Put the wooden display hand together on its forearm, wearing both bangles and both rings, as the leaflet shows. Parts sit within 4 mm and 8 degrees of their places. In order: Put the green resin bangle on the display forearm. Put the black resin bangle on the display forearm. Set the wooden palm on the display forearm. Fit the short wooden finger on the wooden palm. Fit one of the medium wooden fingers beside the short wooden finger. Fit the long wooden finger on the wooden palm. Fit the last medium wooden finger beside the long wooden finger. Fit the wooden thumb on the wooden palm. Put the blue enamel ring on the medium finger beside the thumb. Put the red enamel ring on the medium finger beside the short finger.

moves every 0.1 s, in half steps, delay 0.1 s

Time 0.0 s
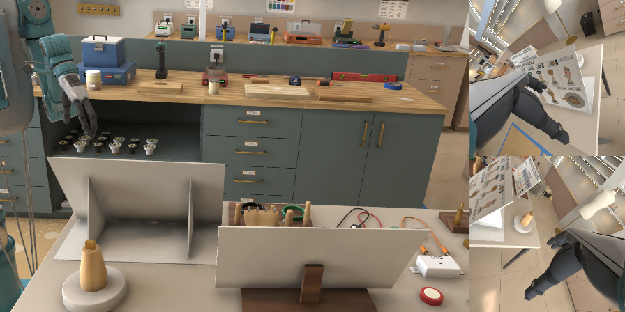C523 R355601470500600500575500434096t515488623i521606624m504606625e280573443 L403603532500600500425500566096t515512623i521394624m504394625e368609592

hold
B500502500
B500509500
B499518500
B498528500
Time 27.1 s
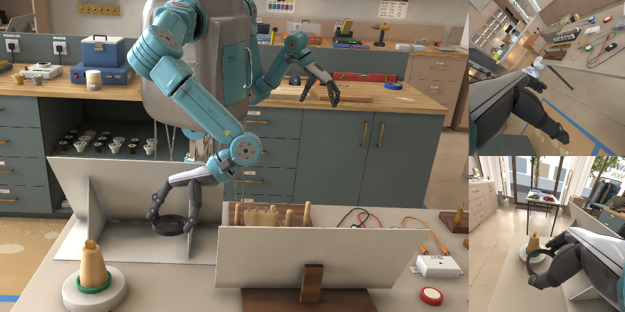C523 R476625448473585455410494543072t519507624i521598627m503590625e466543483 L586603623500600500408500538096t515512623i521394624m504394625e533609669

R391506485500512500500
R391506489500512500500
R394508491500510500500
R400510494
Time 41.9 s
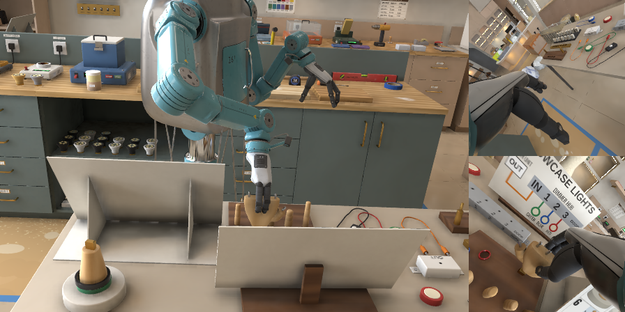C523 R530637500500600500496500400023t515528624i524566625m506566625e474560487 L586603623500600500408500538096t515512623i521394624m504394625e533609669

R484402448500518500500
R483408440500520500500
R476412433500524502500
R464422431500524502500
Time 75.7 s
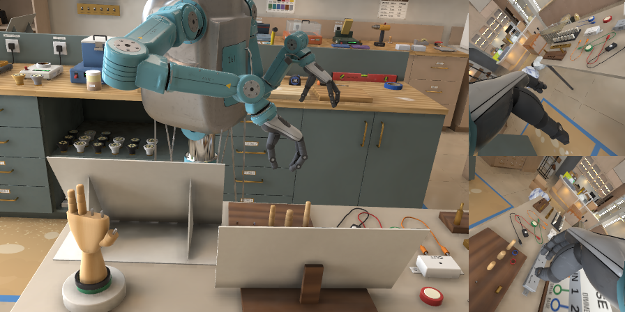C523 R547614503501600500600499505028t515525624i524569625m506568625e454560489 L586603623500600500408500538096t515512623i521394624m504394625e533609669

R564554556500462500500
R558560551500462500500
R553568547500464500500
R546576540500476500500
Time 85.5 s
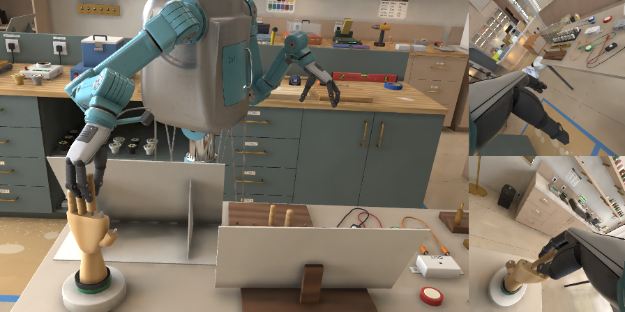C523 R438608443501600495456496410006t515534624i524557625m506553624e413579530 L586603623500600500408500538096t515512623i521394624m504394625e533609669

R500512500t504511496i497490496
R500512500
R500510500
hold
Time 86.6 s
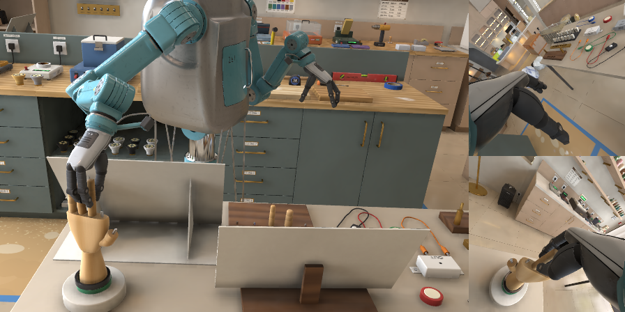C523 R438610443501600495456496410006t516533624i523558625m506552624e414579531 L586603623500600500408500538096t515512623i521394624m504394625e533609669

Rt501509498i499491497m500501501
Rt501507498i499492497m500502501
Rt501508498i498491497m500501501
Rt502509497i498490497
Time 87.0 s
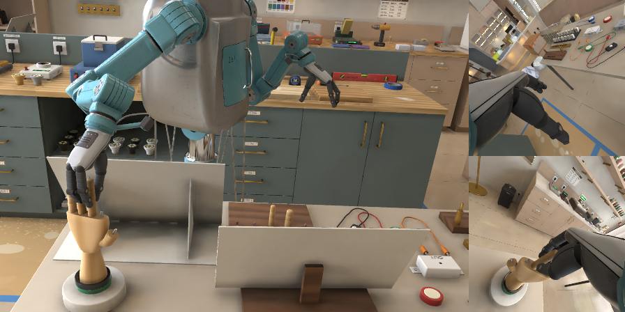C523 R438610443501600495456496410007t515533624i524558625m506553624e414579531 L586603623500600500408500538096t515512623i521394624m504394625e533609669

Rt501505499i499495499
R500500500t501500500i501500500
Rt500499500i500501500m500501500
R500498500t500498500i500502500m500502500
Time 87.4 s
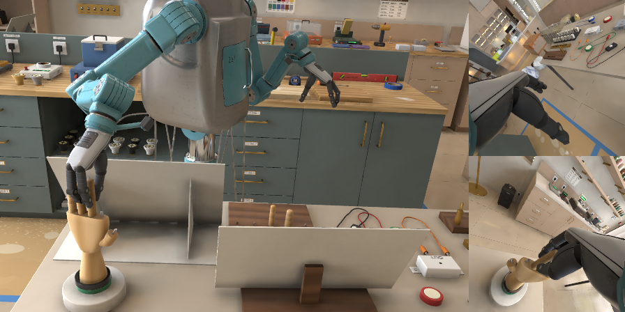C523 R438610444501600495456496410008t516532624i525559626m506553625e414579531 L586603623500600500408500538096t515512623i521394624m504394625e533609669

R500488500t500498500i499502500m500503500
R502470498500498500500t500497500i500503499m500504500
R513454491500496500500t500493500i500508499m500513500
R530446481500494500500t500495500
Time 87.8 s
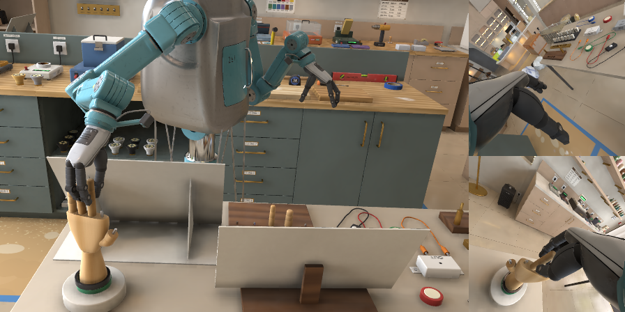C523 R438608443501600495456496410013t515530624i524561626m506556624e413579530 L586603623500600500408500538096t515512623i521394624m504394625e533609669

R554452470500492500500i499505500m500509501e515474443
R575468461502490500500e524472432
R591486461502490500500e534476432
R603500468500488500500e540480436
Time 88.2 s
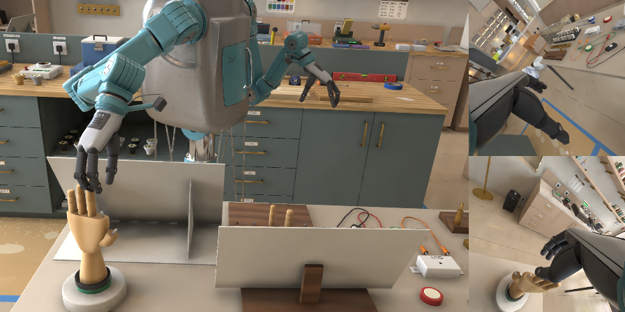C523 R451598437501600496462496407028t515525624i524568625m506568625e419573516 L586603623500600500408500538096t515512623i521394624m504394625e533609669

R607512481500486500500e539484446
R607522495500486500500e538486454
R605528513500486500500
R601534528500484500500
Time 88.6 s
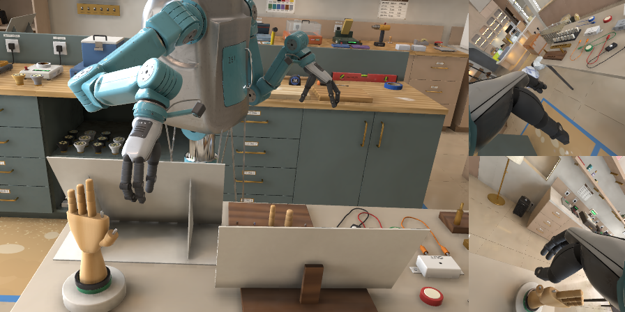C523 R473601434500600496471496404028t515525624i524568625m506568625e427569506 L586603623500600500408500538096t515512623i521394624m504394625e533609668

R598536542502484498500
R590536553502486498500
R583536562500486500500e522498484
R578538570500486500500e522500486
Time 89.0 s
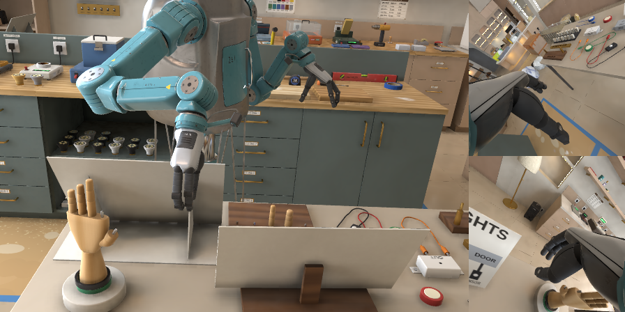C523 R493609443500600497481497402028t515525624i524568625m506568625e432569502 L586603623500600500408500538096t515512623i521394624m504394625e533609669

R574538575502486498500e526504487
R569538579502486498500
R565538582502486500500
R560536586502488500500
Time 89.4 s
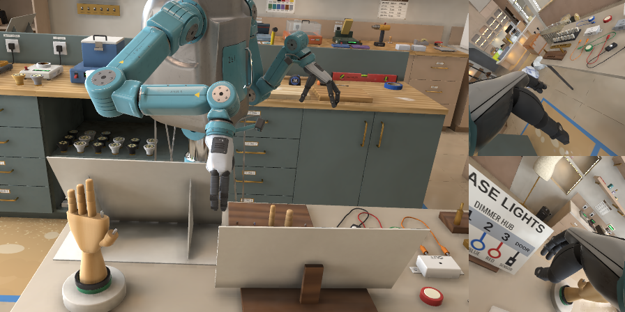C523 R508616459501600497491497400028t515525624i524568625m506568625e439572499 L586603623500600500408500538096t515512623i521394624m504394625e533609669

R558536587502488500500
R556538589504488500500
R554538591504488500500
R551538593502490498500
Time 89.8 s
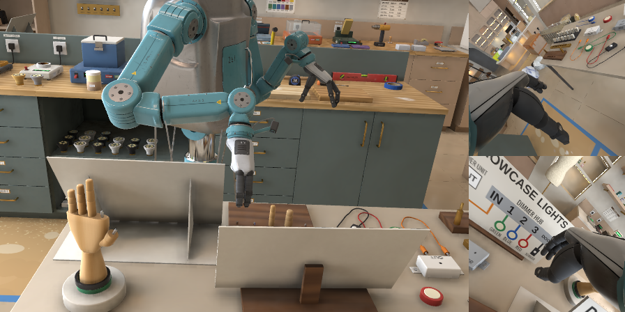C523 R520624478500600498500498400028t515525624i524568625m506568625e448582502 L586603623500600500408500538096t515512623i521394624m504394625e533609669

R551540593502488498500
R549540592502488500500e548548534
R547542592502488500500e548544536
R545544592502488500500e546542540
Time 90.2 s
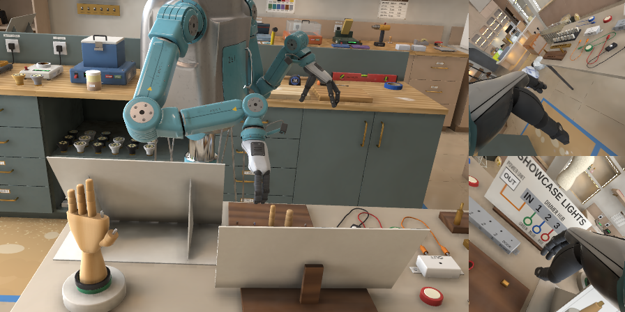C523 R531632497500600499508499400028t515525624i524568625m506568625e458592510 L586603623500600500408500538096t515512623i521394624m504394625e533609669

R542546590502490500500
R538548583502492500500
R532546566
R521540543
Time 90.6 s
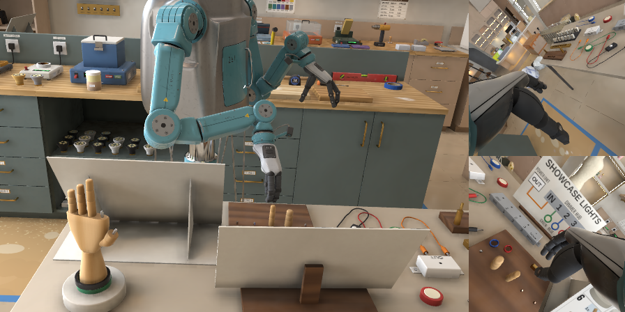C523 R539642516500600500515500401028t515525624i524568625m506568625e466600520 L586603623500600500408500538096t515512623i521394624m504394625e533609669

R512528522
R503514508
hold
hold
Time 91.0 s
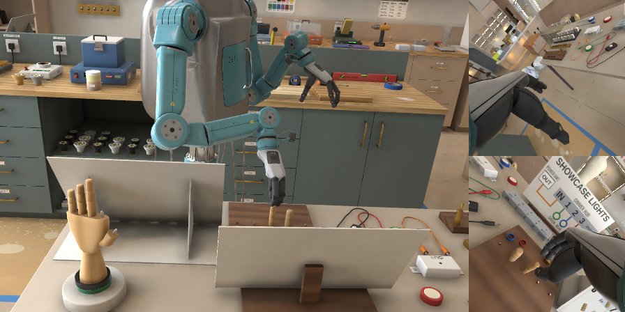C523 R541647520500600500515500401028t515525624i524568625m506568625e468602522 L586603623500600500408500538096t515512623i521394624m504394625e533609669

hold
R500516500i500501500
R500534500t500504500i500499500m500498500
R500546500t500501500i500499500m500499500
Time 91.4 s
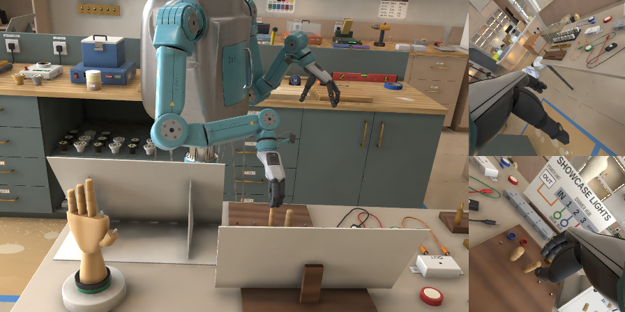C523 R541651520500600500515500401027t515526624i524568625m506568625e467602523 L586603623500600500408500538096t515512623i521394624m504394625e533609669

R500546500t500504499i500498500m500498499
R500542500t500499500i501500500m500501500e502502504
R500532500m500501500
R500518500i500501500
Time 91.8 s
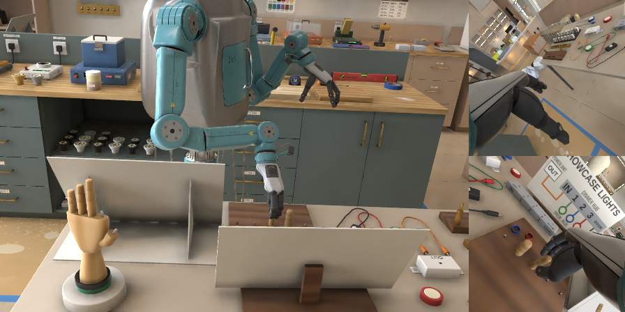C523 R541659520500600500515500401025t515527624i524567625m506567625e468603524 L586603623500600500408500538096t515512623i521394624m504394625e533609669

hold
hold
hold
Rt500504500i500496500m500495500
hold
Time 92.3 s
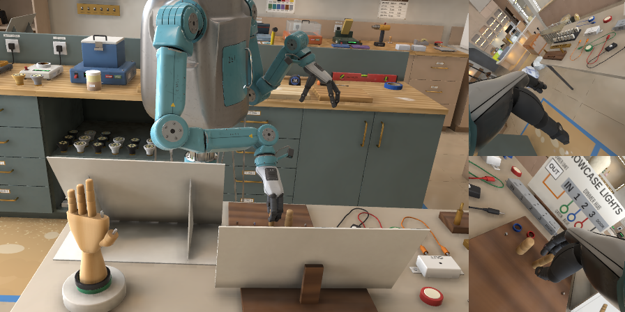C523 R541660520500600500515500401026t515527624i524567625m506568625e467603525 L586603623500600500408500538096t515512623i521394624m504394625e533609669

Rt500504500i500496500m500495500
Rt500503500i500496500m500495500
Rt500503500i500496500m500495500
Rt500503500i500495500m500495500
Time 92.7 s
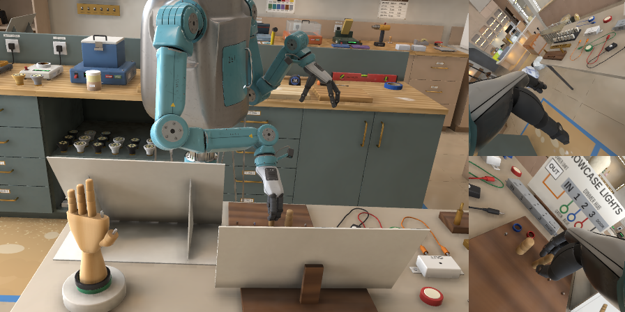C523 R541660520500600500515500401014t515532624i524561625m506560625e467603525 L586603623500600500408500538096t515512623i521394624m504394625e533609669

Rt500503500i500495500m500495500
Rt500504500i500495500m500495500
Rt500501500i500499500m500499500
Rt500506498i499498498m500499498
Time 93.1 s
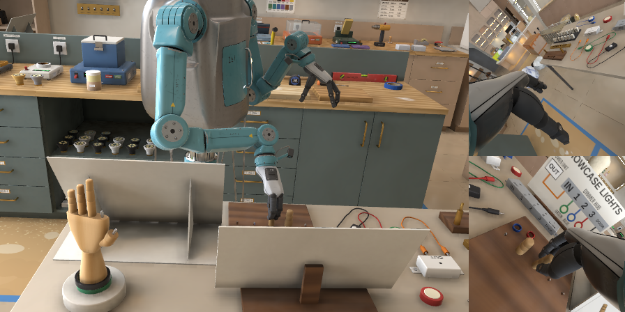C523 R541660520500600500515500401009t515533625i524558626m506556626e467603525 L586603623500600500408500538096t515512623i521394624m504394625e533609669

Rt501511497i499496498m500497498
Rt501513496i498494498m500495497
R500488498t501511496
R500470498500502500500t501511496i498492497m499494497
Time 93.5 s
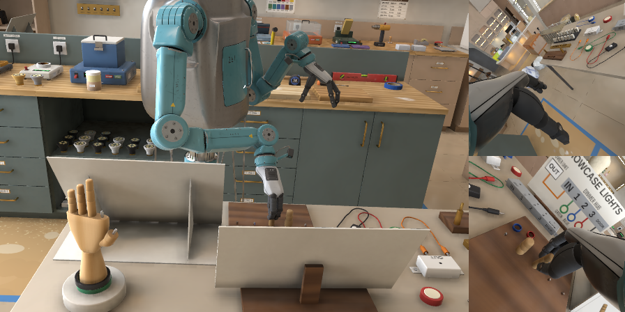C523 R541659520500600500515500401007t516535624i524559626m507556625e467603524 L586603623500600500408500538096t515512623i521394624m504394625e533609669

R500450486500506500500
R498438466500510500500
R495430441500514500500
R489430422500518502500e501474458
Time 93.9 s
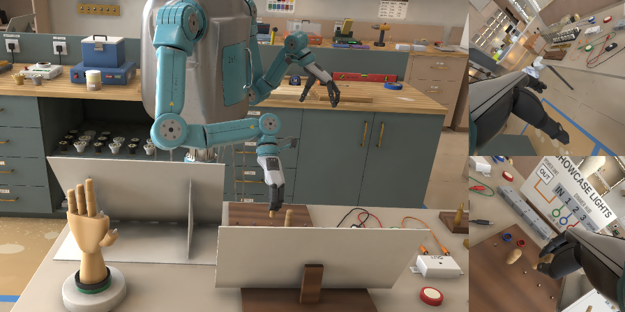C523 R541649515500600500510500400007t516535624i524558625m506555624e467602522 L586603623500600500408500538096t515512623i521394624m504394625e533609669

R480434411500518502500e492468453
R469440408500516500500e479466453
R457444408500516500500e465466456
R444448413498516500500e457462459
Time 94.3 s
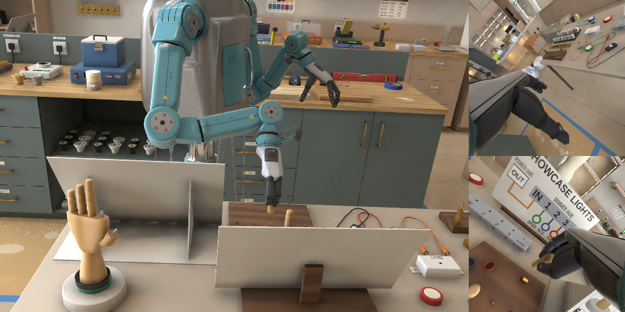C523 R535634494500600501496501400007t516535624i524558625m506555624e463594511 L586603623500600500408500538096t515512623i521394624m504394625e533609669

R435452418498514502500
R429456423500514502500
R420460426500514500500
R416462432500514500500t500511497i499492498m500496499
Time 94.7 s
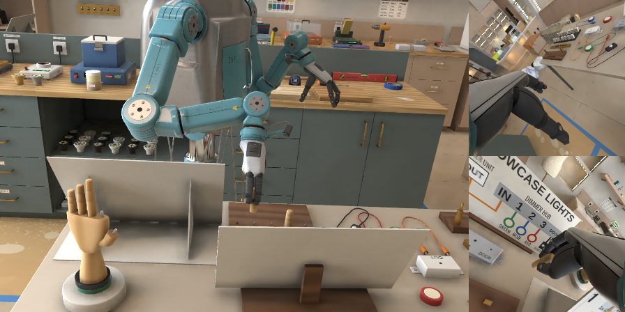C523 R520624478500600500485500401007t516535624i524558625m506555624e451585504 L586603623500600500408500538096t515512623i521394624m504394625e533609669

R411464437500514500500
R406466441500514502500
R404468444498514502500
R402468446498514502500
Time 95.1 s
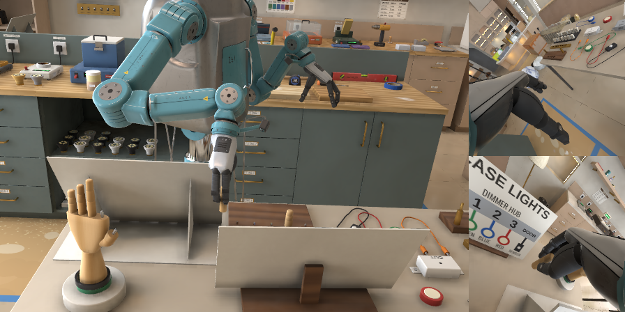C523 R501617465500600500476500403006t515535624i524558626m506555625e435576504 L586603623500600500408500538096t515512623i521394624m504394625e533609669

R399470450500516500500
R399472452500516500500e445490536
R397474453498514502500e451490536
R397474455498512502500e457492537
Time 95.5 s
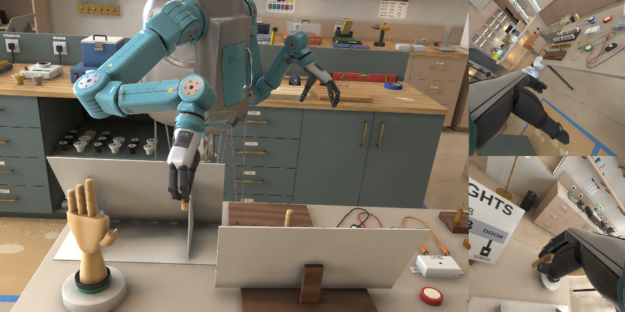C523 R482612456501600501467501406006t515535624i524558626m506555625e426575510 L586603623500600500408500538096t515512623i521394624m504394625e533609669

R394476457500512502500e463496536
R394478457500512502500e468494530
R396478459500510502500e470492529
R400478462498508502500e475490525
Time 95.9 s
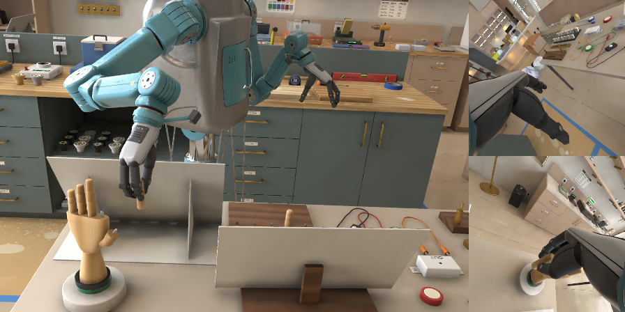C523 R458606446500600501459501409006t515535624i524558626m506555625e416573519 L586603623500600500408500538096t515512623i521394624m504394625e533609669

R415482470
R438488479
R463492486500502500500
R485496492
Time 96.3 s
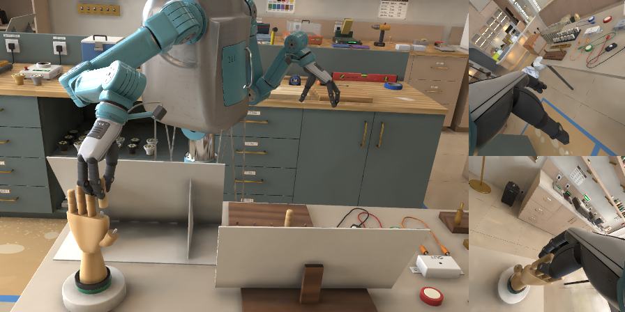C523 R444603441500600500457500410006t515535624i524558626m506555625e413571522 L586603623500600500408500538096t515512623i521394624m504394625e533609669

hold
hold
Rt502512496i498492497
hold
R502504502498500502500
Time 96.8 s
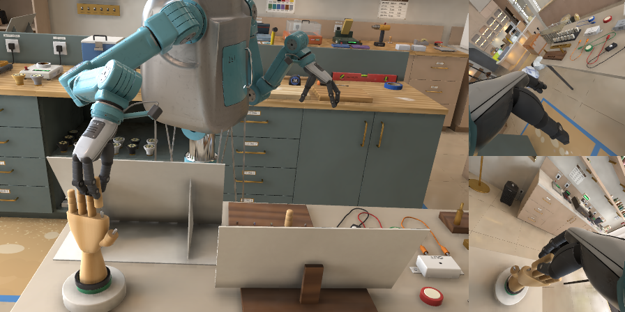C523 R443603440500600500456500410006t515535624i524558626m506555625e413571522 L586603623500600500408500538096t515512623i521394624m504394625e533609669

R502508504
R503510506496500502500
R503510506
R503512506
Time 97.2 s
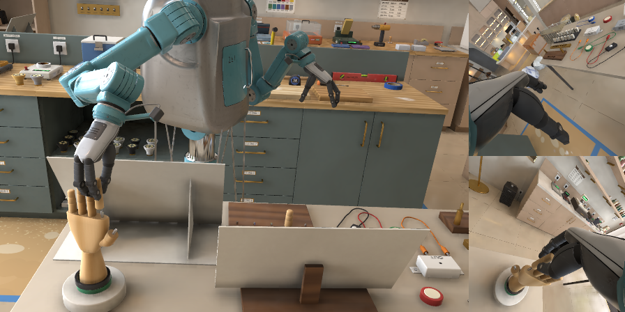C523 R444605441499600498456498410006t515535624i524558626m506555625e413572523 L586603623500600500408500538096t515512623i521394624m504394625e533609669

R502512504498498500500
R502512502
R500512502
R500512500
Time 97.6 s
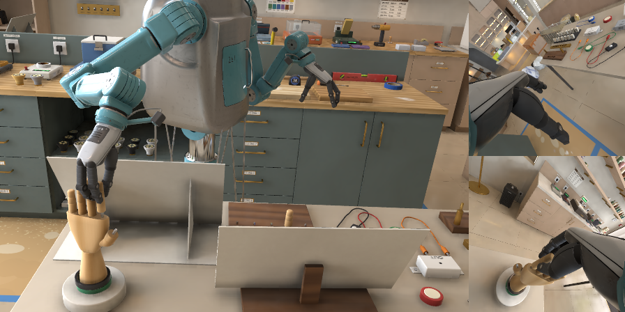C523 R444607442499600497457497410006t515535624i524558626m506555625e413574525 L586603623500600500408500538096t515512623i521394624m504394625e533609669

R500512500
R500512500
R500512500
R500510500
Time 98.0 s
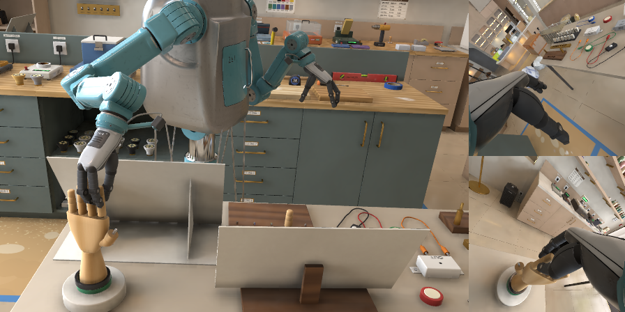C523 R444609442499600497457497410006t515535624i524558626m506555625e413574525 L586603623500600500408500538096t515512623i521394624m504394625e533609669

hold
hold
R500500500
hold
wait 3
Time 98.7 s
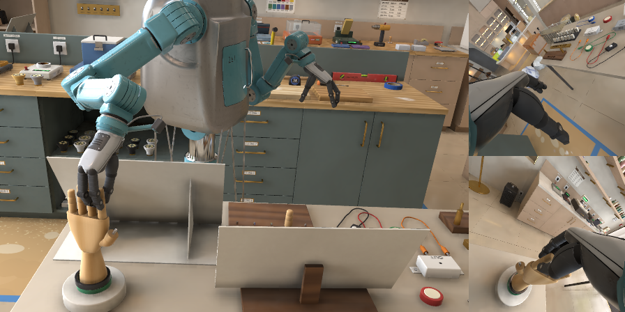C523 R444610442499600497457497410006t515535624i524558626m506555625e413575525 L586603623500600500408500538096t515512623i521394624m504394625e533609669

hold
R498500500t501507498i499494498m500497499
R498498500t500502500i500499500m500499500
Rt500499500i500501500m500501500
R500496500t500499500i500502500m500502500
R504484498t500498500i500502500m500502500
R513472493t500498500i500502500m500503500
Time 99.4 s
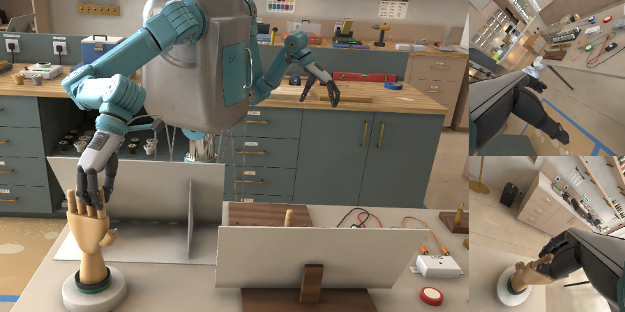C523 R444610442499600497457497410010t515533624i524560626m506557625e413574525 L586603623500600500408500538096t515512623i521394624m504394625e533609669

R532476486500496502500t500494500i499507500m500509500
R553488476500494500500t500491500i499510500m500512500
R580504473500494500500
R600514474500494500500t500496500e544488439
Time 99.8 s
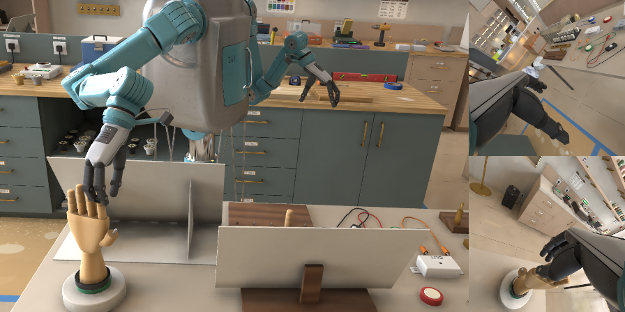C523 R452606438499600497459497409027t515526624i523568626m506567625e418573517 L586603623500600500408500538096t515512623i521394624m504394625e533609669

R609522485500492500500e545486441
R609526497500492500500e547488447
R607530515500494500500m501501500
R605532529500494498500
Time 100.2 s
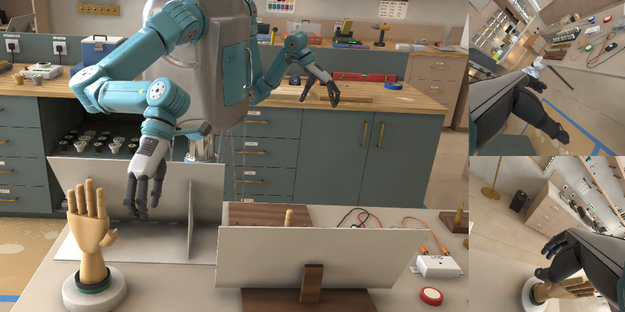C523 R475611436498600497464496407032t515523624i523571626m506570625e428570505 L586603623500600500408500538096t515512623i521394624m504394625e533609669

R602536542502492498500
R597536552502490498500
R589536563500490498500e540510483
R584534570500488498500
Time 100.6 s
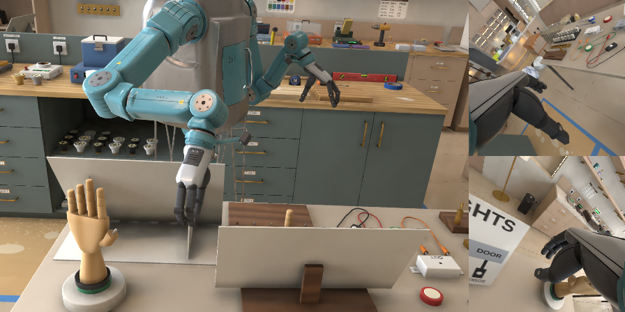C523 R496618446499600497469497405032t515523624i523571626m507571625e437572500 L586603623500600500408500538096t515512623i521394624m504394625e533609669

R580536576502486498500
R577536580504484498500
R575534583502480500500
R570534585502478500500
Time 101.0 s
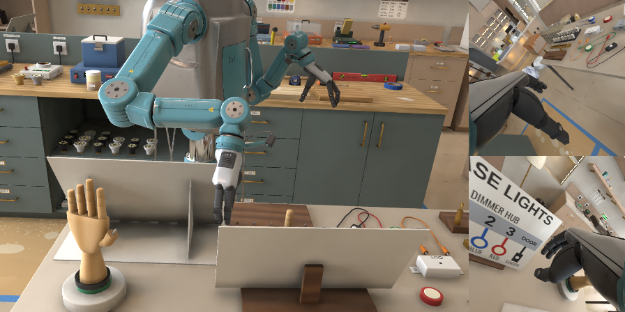C523 R512625462499600498479498402032t515523624i523571626m507571625e446579501 L586603623500600500408500538096t515512623i521394624m504394625e533609669

R568534587502476498500
R566536588502476498500e538538521
R564536590502474498500e538536523
R562534592502472500500e537536527
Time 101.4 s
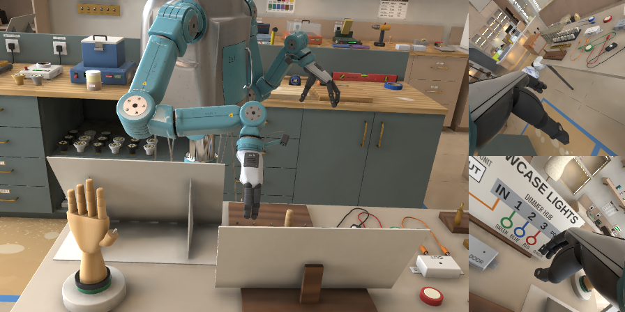C523 R526633480499600498496498400032t515523624i523571626m507571625e455587505 L586603623500600500408500538096t515512623i521394624m504394625e533609669

R562534592502470500500e539536529
R562534592502470498500e541534531
R562536590502470498500e540532533
R560538590502472500500e544530535
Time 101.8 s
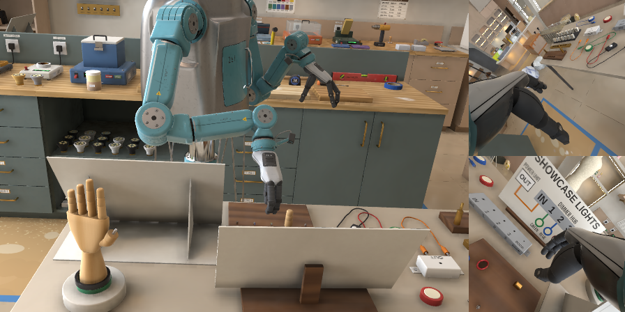C523 R539640500500600499518500402032t515523624i523571626m507571625e464595512 L586603623500600500408500538096t515512623i521394624m504394625e533609669

R558540586500480500500
R557538577500486498500
R543534558
R528526536
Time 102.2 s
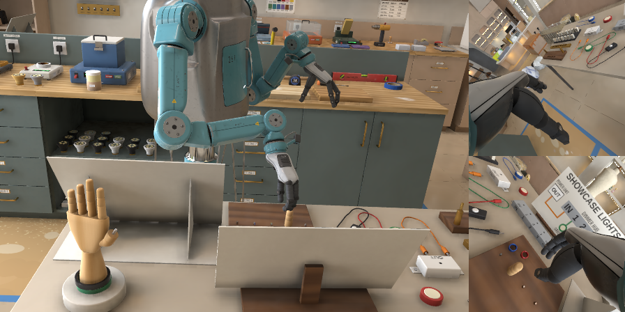C523 R551648517500600499531500405032t515523624i523571626m507571625e474601521 L586603623500600500408500538096t515512623i521394624m504394625e533609669

R514514518
hold
R500502500
hold
